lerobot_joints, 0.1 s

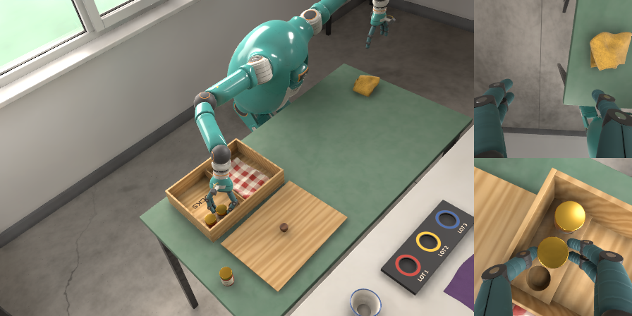R joints 137 130 -120 70 -97 70 -50, 290 -831 58, 11 -37 -92, -95 -32 1, 44, tips 0 -31 145, 12 30 146, -12 30 146. L joints 112 103 -62 120 -65 100 -52, 393 331 169, 1 -1 -100, -17 -99 1, 124, tips 0 71 146, 12 -70 147, -12 -70 147. Torso joints 390. Base. Camera 1050 -1483 1368, -48 50 -72, 80 58 -13
{"right_j1.pos": 137.5, "right_j2.pos": 130.3, "right_j3.pos": -120.0, "right_j4.pos": 69.9, "right_j5.pos": -97.2, "right_j6.pos": 69.8, "right_j7.pos": -50.3, "right_grip.pos": 35, "right_thumb_x.pos": 0.0, "right_thumb_y.pos": -30.9, "right_thumb_z.pos": 145.3, "right_index_x.pos": 11.5, "right_index_y.pos": 29.6, "right_index_z.pos": 146.3, "right_middle_x.pos": -11.5, "right_middle_y.pos": 30.2, "right_middle_z.pos": 146.4, "left_j1.pos": 111.8, "left_j2.pos": 102.8, "left_j3.pos": -61.5, "left_j4.pos": 120.4, "left_j5.pos": -65.5, "left_j6.pos": 100.1, "left_j7.pos": -52.0, "left_grip.pos": 98, "left_thumb_x.pos": 0.0, "left_thumb_y.pos": 70.9, "left_thumb_z.pos": 145.6, "left_index_x.pos": 11.5, "left_index_y.pos": -70.1, "left_index_z.pos": 146.7, "left_middle_x.pos": -11.5, "left_middle_y.pos": -70.1, "left_middle_z.pos": 146.6, "t1.pos": 389.6, "forward.pos": 0.0, "left.pos": 0.0, "turn_left.pos": 0.0}

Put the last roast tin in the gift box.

{"right_j1.pos": 137.5, "right_j2.pos": 130.3, "right_j3.pos": -119.8, "right_j4.pos": 69.9, "right_j5.pos": -97.2, "right_j6.pos": 69.9, "right_j7.pos": -50.3, "right_grip.pos": 35, "right_thumb_x.pos": 0.0, "right_thumb_y.pos": -31.6, "right_thumb_z.pos": 145.3, "right_index_x.pos": 11.5, "right_index_y.pos": 30.0, "right_index_z.pos": 146.3, "right_middle_x.pos": -11.5, "right_middle_y.pos": 29.7, "right_middle_z.pos": 146.2, "left_j1.pos": 111.8, "left_j2.pos": 102.8, "left_j3.pos": -61.5, "left_j4.pos": 120.4, "left_j5.pos": -65.5, "left_j6.pos": 100.1, "left_j7.pos": -52.0, "left_grip.pos": 98, "left_thumb_x.pos": 0.0, "left_thumb_y.pos": 70.8, "left_thumb_z.pos": 146.1, "left_index_x.pos": 11.5, "left_index_y.pos": -70.4, "left_index_z.pos": 147.0, "left_middle_x.pos": -11.5, "left_middle_y.pos": -69.9, "left_middle_z.pos": 146.2, "t1.pos": 389.6, "forward.pos": 0.0, "left.pos": -0.1, "turn_left.pos": 0.0}
